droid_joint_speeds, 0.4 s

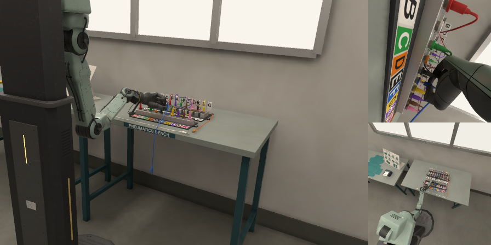R joints 0 8 104 -56 -53 -27, 663 -190 940, 16 -95 -27, 99 16 4, 0, tips 21 42 130, 24 66 133, 8 54 76, -13 52 67. Torso joints 608. Base. Camera -903 -838 1400, 90 31 -31, 34 -94 7

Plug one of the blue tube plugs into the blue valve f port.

[0.03, 0.01, -0.01, 0.02, 0.02, -0.02, 1.00, 0.000, 0.000, 0.000, 0.000, 0.000, 0.000, 0.000, 0.000, 0.000, 0.000, 0.000, 0.000, 0.000, 0.000, 0.000, 0.000]
